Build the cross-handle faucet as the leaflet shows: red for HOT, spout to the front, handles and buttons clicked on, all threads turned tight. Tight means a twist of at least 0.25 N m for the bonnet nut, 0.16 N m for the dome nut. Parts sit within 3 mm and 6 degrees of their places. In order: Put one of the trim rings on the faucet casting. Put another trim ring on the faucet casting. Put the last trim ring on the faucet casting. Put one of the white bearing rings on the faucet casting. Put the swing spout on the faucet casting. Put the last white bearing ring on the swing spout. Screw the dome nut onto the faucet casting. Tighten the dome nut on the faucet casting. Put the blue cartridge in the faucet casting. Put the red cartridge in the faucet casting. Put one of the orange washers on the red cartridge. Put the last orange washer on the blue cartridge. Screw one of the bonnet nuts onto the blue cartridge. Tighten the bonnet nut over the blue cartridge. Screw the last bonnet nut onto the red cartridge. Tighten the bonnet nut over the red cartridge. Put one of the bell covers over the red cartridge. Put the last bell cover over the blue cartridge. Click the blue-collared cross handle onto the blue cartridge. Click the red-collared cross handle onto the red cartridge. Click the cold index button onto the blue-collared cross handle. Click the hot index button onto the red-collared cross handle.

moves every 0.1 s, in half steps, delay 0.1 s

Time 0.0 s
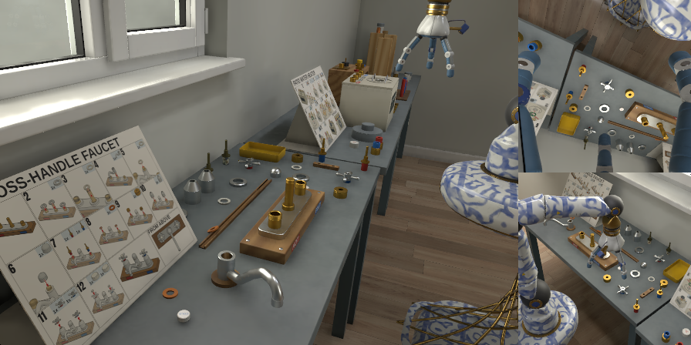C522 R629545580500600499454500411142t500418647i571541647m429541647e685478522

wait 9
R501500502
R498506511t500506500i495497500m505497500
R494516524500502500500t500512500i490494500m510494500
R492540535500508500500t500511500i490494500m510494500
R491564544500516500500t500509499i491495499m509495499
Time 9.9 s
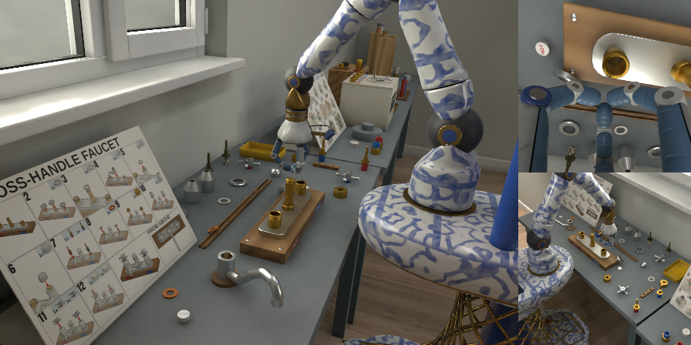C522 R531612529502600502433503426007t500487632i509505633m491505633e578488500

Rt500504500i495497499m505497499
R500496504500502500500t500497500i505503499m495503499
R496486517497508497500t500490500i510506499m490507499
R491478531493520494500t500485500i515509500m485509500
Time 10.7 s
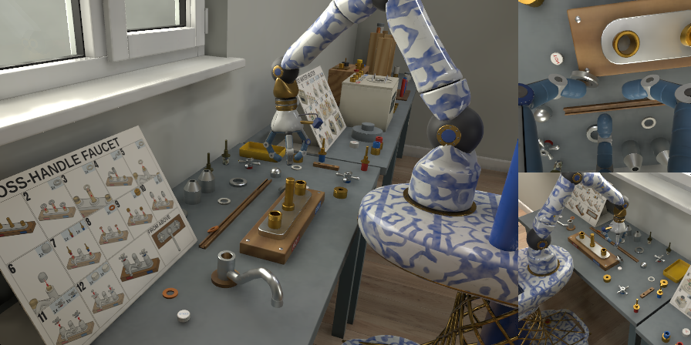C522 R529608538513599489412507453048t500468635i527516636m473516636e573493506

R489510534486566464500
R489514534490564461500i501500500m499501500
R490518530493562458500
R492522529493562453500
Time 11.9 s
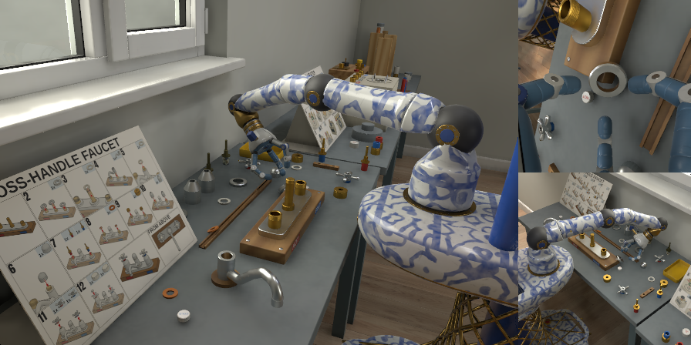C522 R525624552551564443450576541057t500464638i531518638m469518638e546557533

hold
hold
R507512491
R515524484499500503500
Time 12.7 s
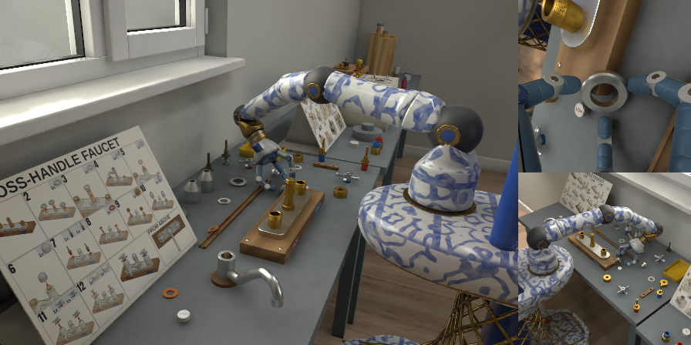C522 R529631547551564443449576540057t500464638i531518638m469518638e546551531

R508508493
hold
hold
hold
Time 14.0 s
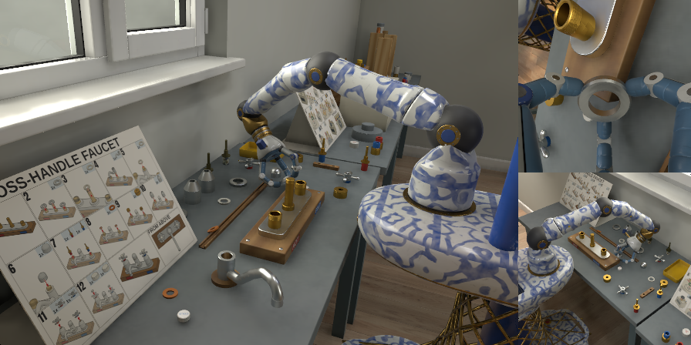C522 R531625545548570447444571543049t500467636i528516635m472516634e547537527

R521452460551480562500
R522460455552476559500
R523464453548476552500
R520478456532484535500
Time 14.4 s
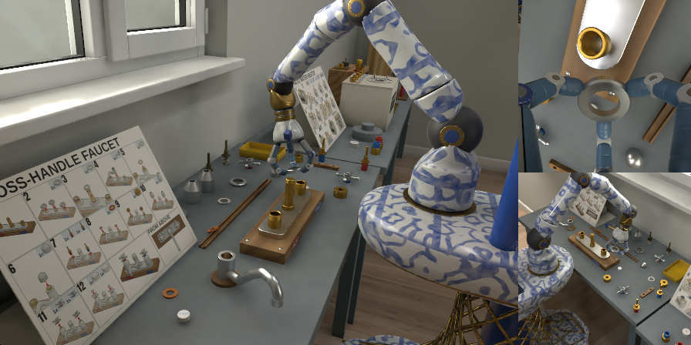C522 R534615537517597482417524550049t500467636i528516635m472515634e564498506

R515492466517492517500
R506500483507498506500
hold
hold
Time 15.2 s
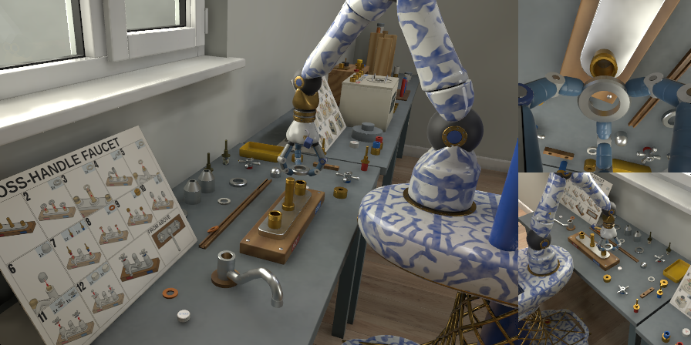C522 R537613530501600499411501546049t500467636i528516635m472515634e576488496

R503520475
R501518485
R499516492
R501514497
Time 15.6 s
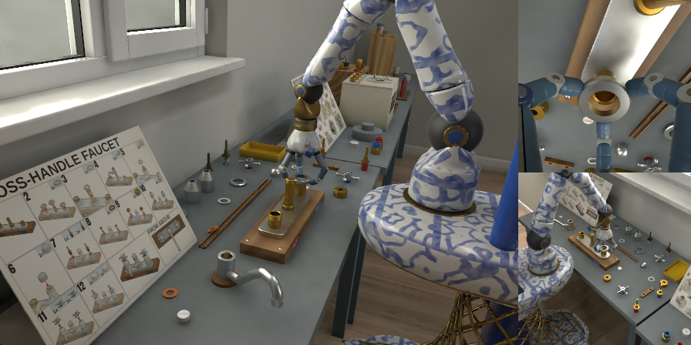C522 R537617525501600499411502546049t500467636i528516635m472515634e574489495

R502516499501498502500
R500524500
R500534500500500500500t500508497m510493496
R500532500
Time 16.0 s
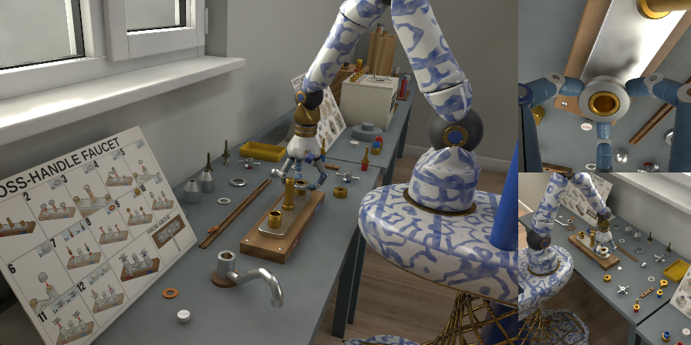C522 R537622524500600499411501545049t500467636i528516635m472515634e572490496

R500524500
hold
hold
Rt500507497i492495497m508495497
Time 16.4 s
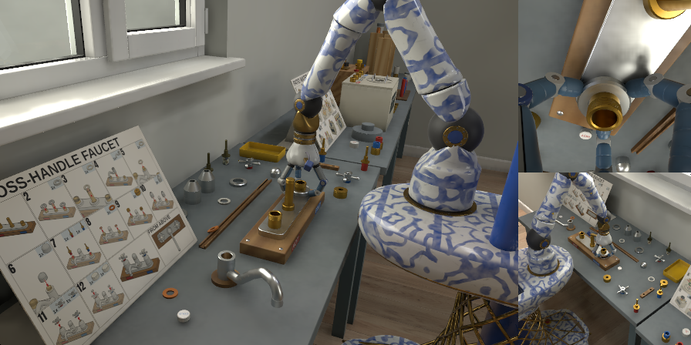C522 R537626524501600499411501545049t500467635i527516635m471515635e568493498

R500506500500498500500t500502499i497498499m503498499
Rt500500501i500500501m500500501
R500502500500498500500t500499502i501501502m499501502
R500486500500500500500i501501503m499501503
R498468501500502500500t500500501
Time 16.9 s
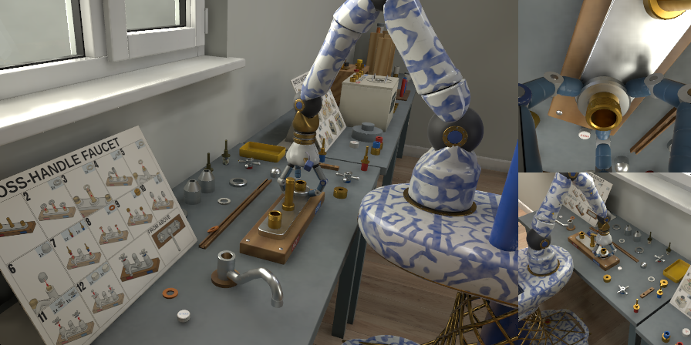C522 R537626524501600499410501544051t500466635i528517635m470515635e569492498

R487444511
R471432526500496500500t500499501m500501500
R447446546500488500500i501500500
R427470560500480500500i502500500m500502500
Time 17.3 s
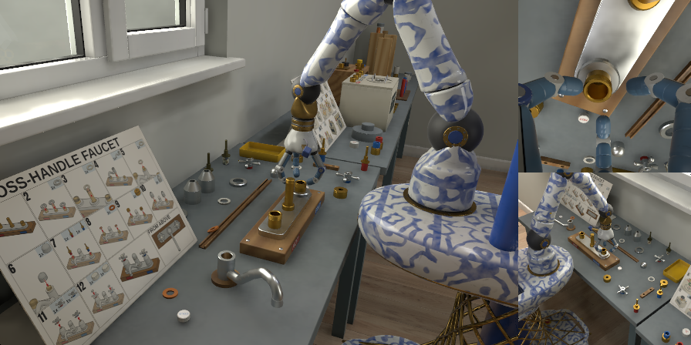C522 R535617526500600499411501545052t500466636i529517637m469516637e574489495

R417490568501470497500
R416500571502464499500
R417510568500462500500
R417518570500462500500
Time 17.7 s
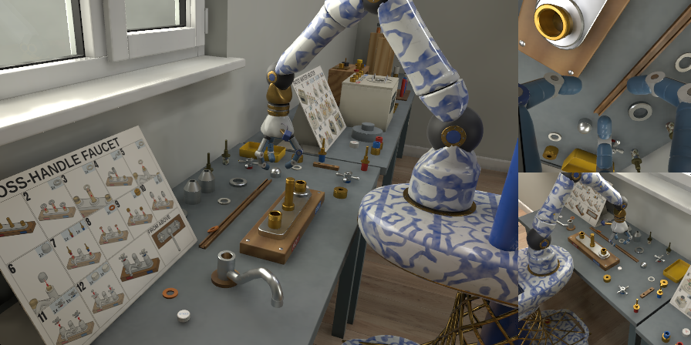C522 R518612540502600499403502525055t500465638i531517637m470517637e565496502

R419526567503464501500
R423532561503470501500
R436538552501480502500
R449540541501488502500
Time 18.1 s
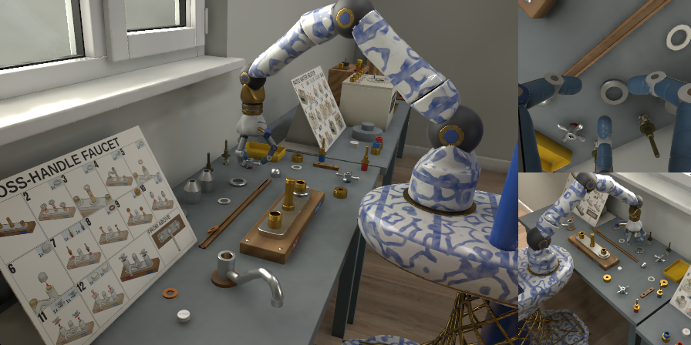C522 R501617554503600499400503500055t500465638i531517637m470518637e554511513

R467538525
R482532513
R494518507
hold
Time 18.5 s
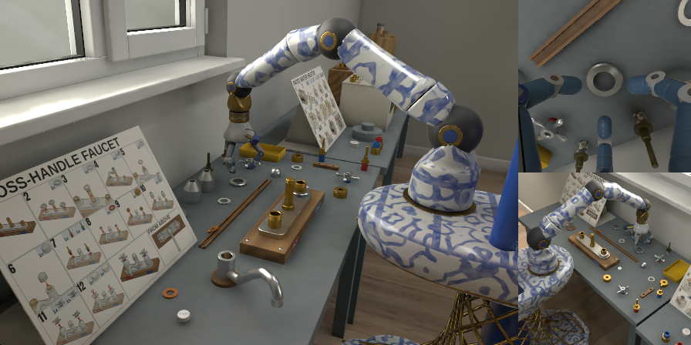C522 R493625561503600499400503495055t500465638i531517637m470518637e549522518

R500500500
hold
R500504500
R500518500
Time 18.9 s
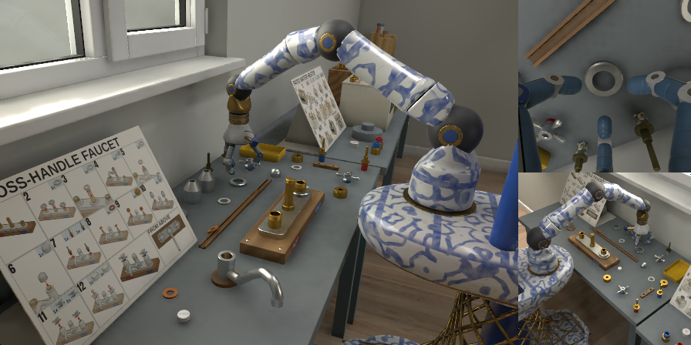C522 R493626561502600500400502495055t500465638i531517637m470518637e549522518

R501534502
R501546504
R501550504
R501542502501500502500
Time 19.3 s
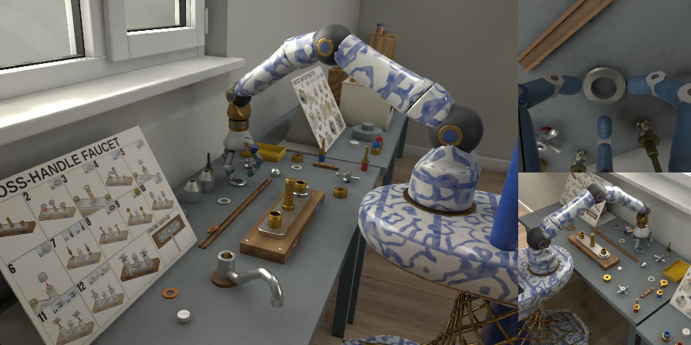C522 R493631561502600500400502495055t500465638i531517637m470518637e547526520

R500528500
R500514500
Ri501501500m499500500
hold
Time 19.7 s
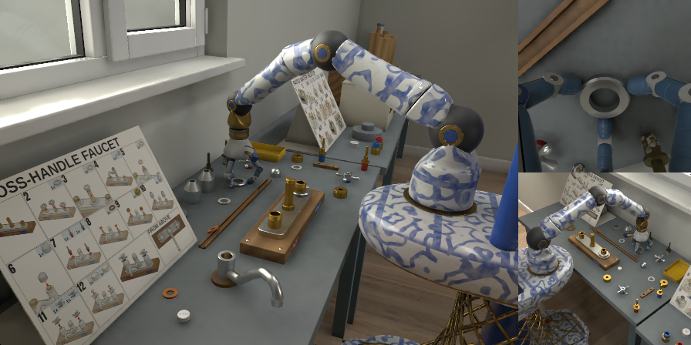C522 R493637562501600500400501495055t500464637i531517636m470518637e546529521

Ri501501501
Rt500501500i497499497m502499497
R500514500i495498497m504497497
R500516500i495497497m501499499
Rt500503500i496498500m504498500
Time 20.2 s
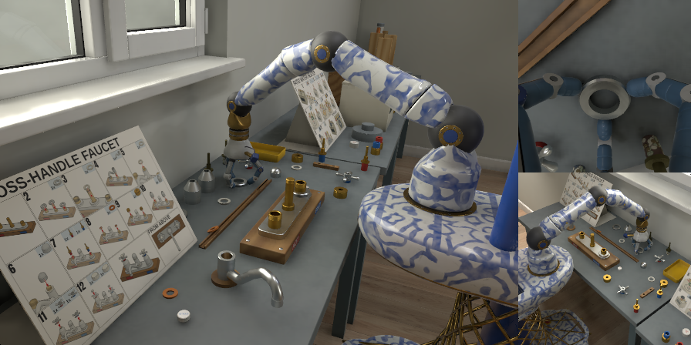C522 R494638562502600500400502495053t500465635i529517634m470517634e546529521

R500510500t500507499i492495498m509495498
R502492495t500511497i489493496m513493496
R506472487i489493496
R515448471500498500500t500509497
R525436454500494500500e522430462
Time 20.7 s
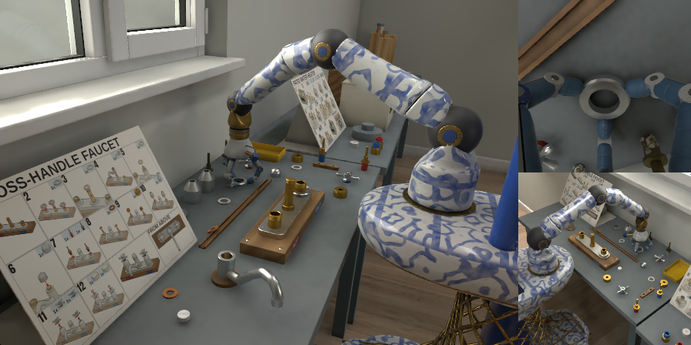C522 R494636560502600500400502495050t500467635i528516634m472516635e547526520

R532434439500490500500
R536436431500486500500
R540440425499484498500
R541444422499482498500
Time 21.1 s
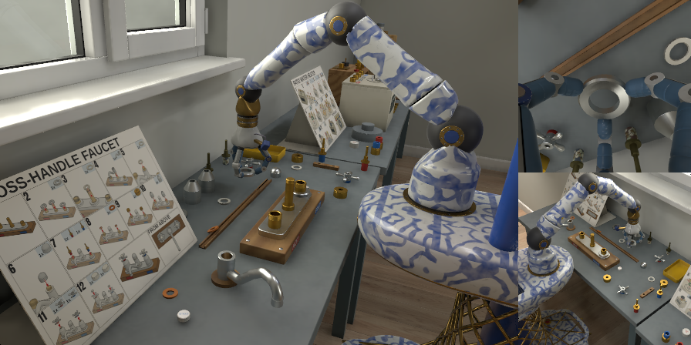C522 R500622549501600501401501488050t500466636i528516634m472516635e553510511

R542448420499480498500
R543448417499478498500
R543452417497480499500
R543454417497482497500
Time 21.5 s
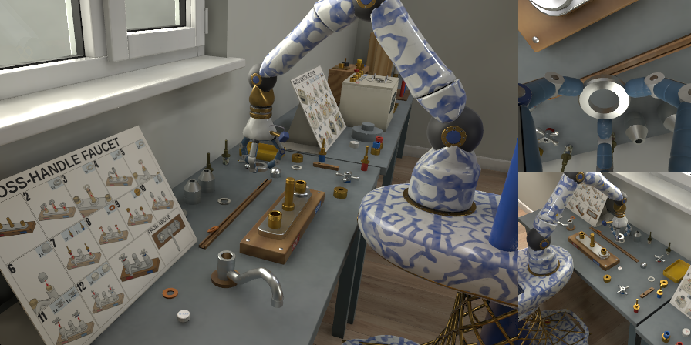C522 R509611532501600501403501474050t500466636i528516634m472516635e564496501

R541458418499484496500
R540462420499486498500
R538470430
R531478441499496498500
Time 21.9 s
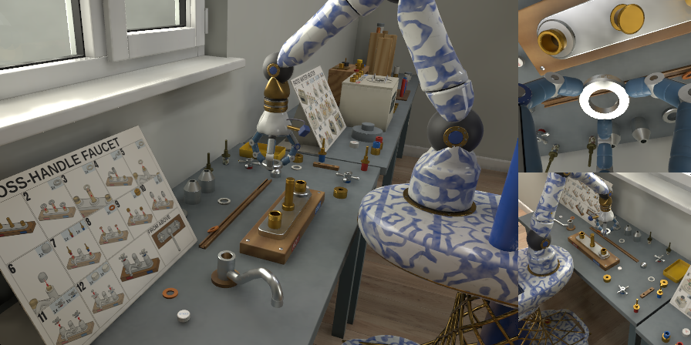C522 R517602515501600501407501463050t500466636i528516634m472516635e576487492

R522490455
R516498468
hold
R502500495
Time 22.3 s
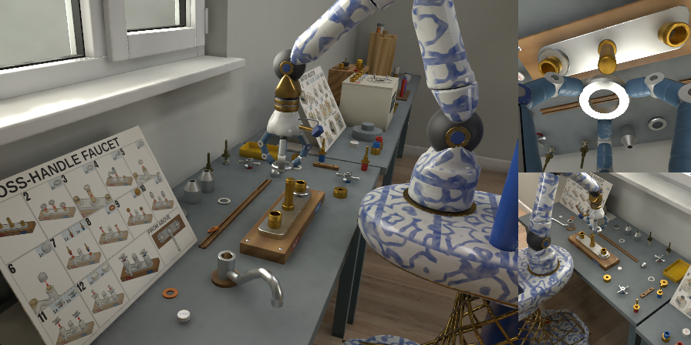C522 R522600506501600501408502461050t500466636i528516634m472516635e582484487

hold
hold
R510506492
R520514484
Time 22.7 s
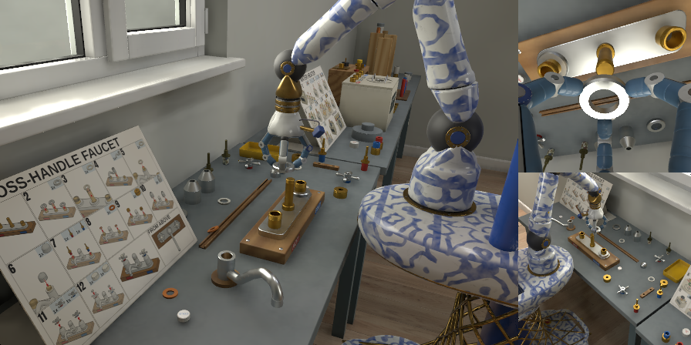C522 R523600504502600501408502461050t500466636i528516634m472516635e582484487

R521518483
R518520487
R512518491
R505514496
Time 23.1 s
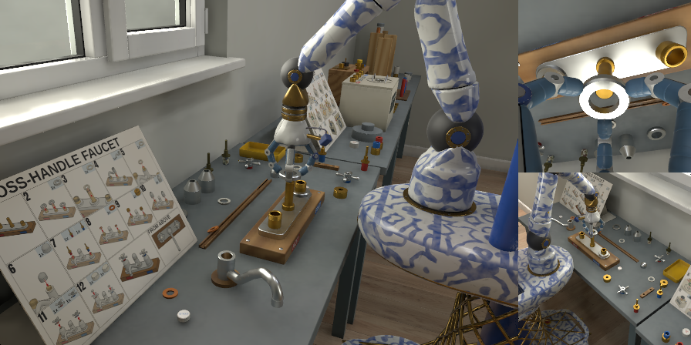C522 R527604501502600501408502461050t500466636i528516634m472516635e583484486

R501514497
R500518500
R500528500
R500538500
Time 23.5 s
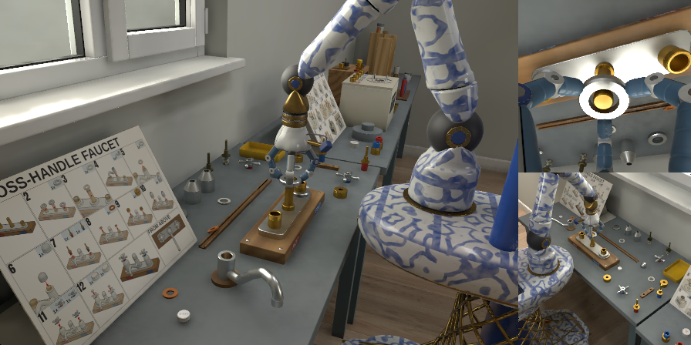C522 R527608500502600501408502461050t500466636i528516634m472516635e580485487

R498548501
R498552501
R500552500
R500548500t500510496m511492495
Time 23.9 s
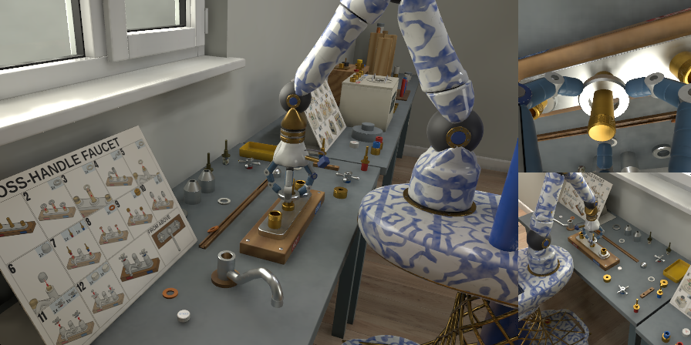C522 R527618500502600501408502461050t500466636i528516634m472516635e573488489

R501538502
R501526502
R500514500
hold
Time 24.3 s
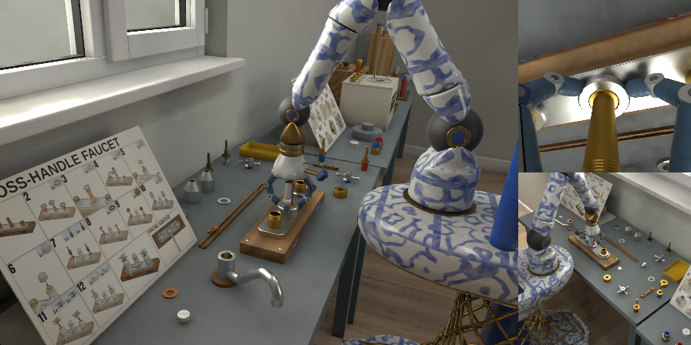C522 R527626501502600501408502461050t500467635i528516634m471516635e567492490

hold
R499500498500498500500t500505499i495496499m506496498
Rt500500501i499500500m501500500
R500498500500498500500t500499501i501500501m499500501
R500494500t500499501i501501502m499501502
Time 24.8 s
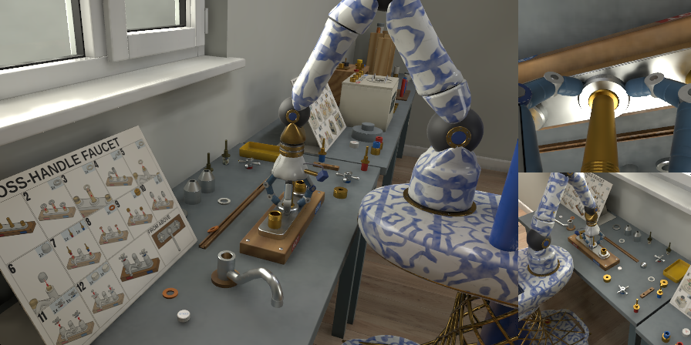C522 R527626500502600501408502461051t500466636i528516635m471516635e566492490

R500480500t500499501
R500460500500502500500
R499434503
R492414507i501500500
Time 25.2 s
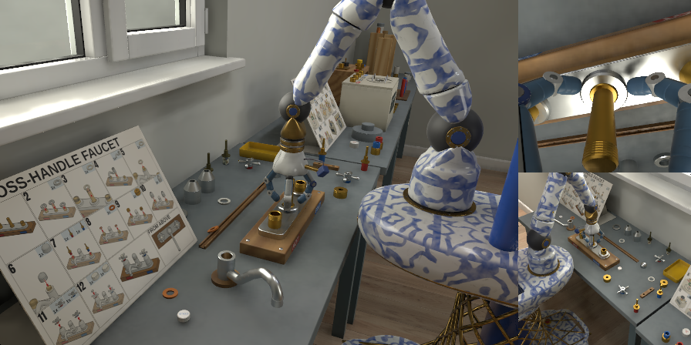C522 R527621501502600501408502461054t500464637i530517637m470517637e570490489

R466412513m500501500
R437424515m499501500
R411452514500498500500
R397480511500496500500
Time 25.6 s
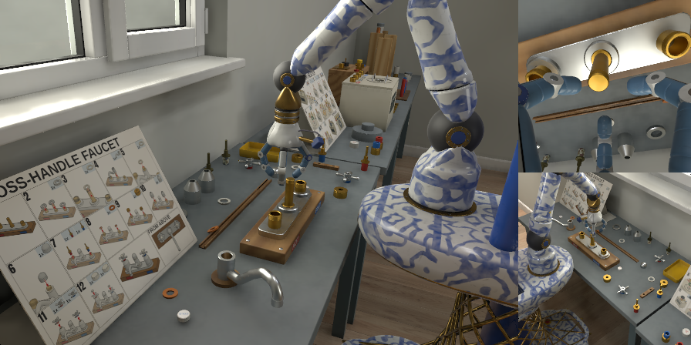C522 R521604503501600501408502461055t500464637i530517637m470518637e578486488

R391504507500496500500
R390516503500496500500
R390526503501494502500
R392534503501494502500
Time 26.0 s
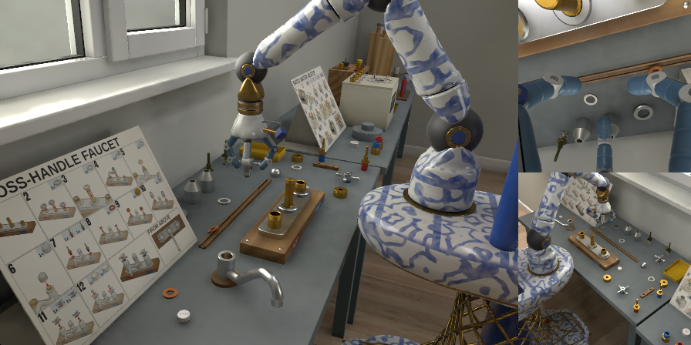C522 R501602505502600501409502459055t500464637i531517637m469518637e563494490

R395542499499494503500
R397546499499496503500
R401550499501496502500
R408552499
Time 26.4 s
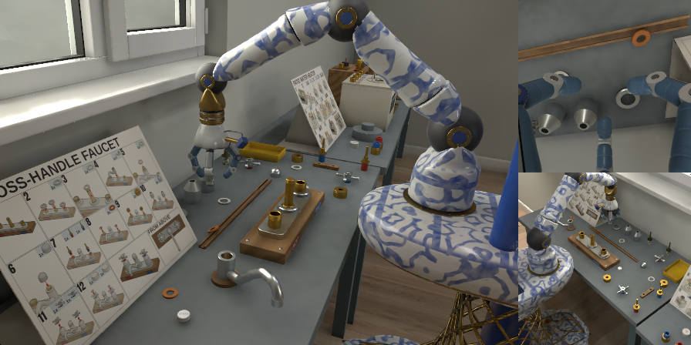C522 R479610505503600500411503455055t500464637i531517637m469518637e546511493

R420550498
R435546499
R454540498
R472534500
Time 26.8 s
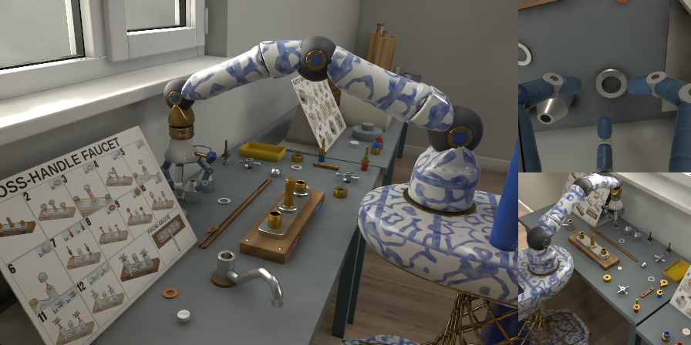C522 R459621505503600501411503454055t500464637i531517637m469518637e534532493

R487520501
R496506500
hold
R500500500501498502500
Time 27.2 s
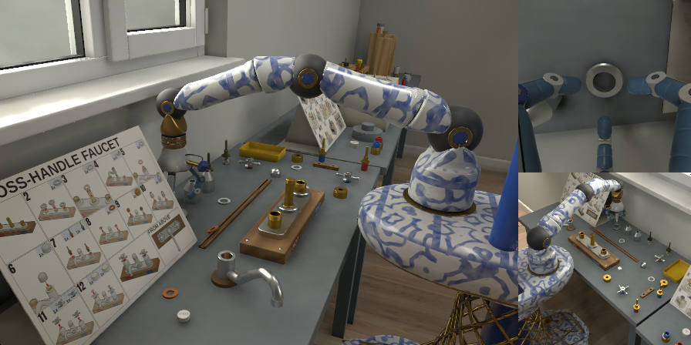C522 R456626505502600501411503454055t500464637i531517637m469518637e531539492

hold
hold
R499516503
R499534503
